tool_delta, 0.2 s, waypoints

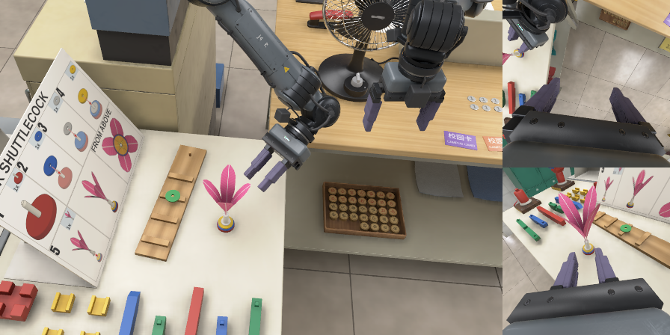R 58 819 636, -65 48 -59, -68 0 73, 34. L 304 617 626, 0 100 0, 100 0 7, 94. Base. Camera 917, 4 77 63, 100 -5 0

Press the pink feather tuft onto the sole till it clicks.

done
